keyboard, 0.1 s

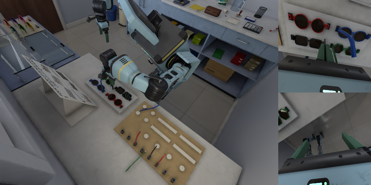R -228 589 960, 0 100 0, -52 0 86, 110. L -134 693 596, 0 100 0, -74 1 67, 4. Base. Camera 793, 5 80 60, 100 -6 0

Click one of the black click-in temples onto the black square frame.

L> f2 x4
